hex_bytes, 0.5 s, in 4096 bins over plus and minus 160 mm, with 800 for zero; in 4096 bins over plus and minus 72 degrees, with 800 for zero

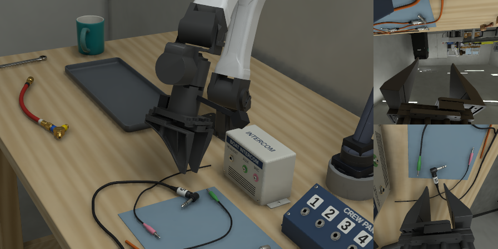R 28 584 977, -20 93 -30, -57 -37 -74, 36. L 312 513 599, -85 32 -41, 35 -24 -91, 75. Camera 639, 2 45 89, 100 -4 0

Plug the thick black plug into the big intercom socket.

83D7F98498297D67D79B3800800800800800800000
